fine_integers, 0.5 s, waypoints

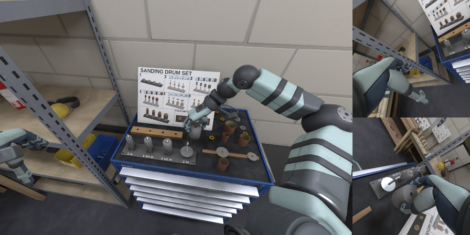R 440 -253 137, 0 0 -100, 27 96 0, 43, tips 13 11 104, 20 67 105, 6 67 105, -9 34 50. L 398 197 273, 1 -1 -100, -100 0 -1, 81, tips 13 10 103, 18 -89 104, 3 -89 105, -11 -90 102. Base. Camera 130 -34 549, 67 -29 -68, -39 -92 0
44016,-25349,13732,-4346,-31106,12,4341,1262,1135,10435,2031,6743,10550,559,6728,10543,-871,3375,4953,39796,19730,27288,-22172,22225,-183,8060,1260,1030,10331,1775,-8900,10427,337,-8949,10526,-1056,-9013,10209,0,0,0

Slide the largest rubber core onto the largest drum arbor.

40948,-20695,18231,-5922,-30805,66,2869,1347,2600,10237,1966,5980,10458,546,6002,10409,-873,3549,4759,39827,19764,27271,-22171,22225,-186,8060,1259,1028,10332,1776,-8899,10427,337,-8948,10526,-1057,-9014,10208,0,-6,-1
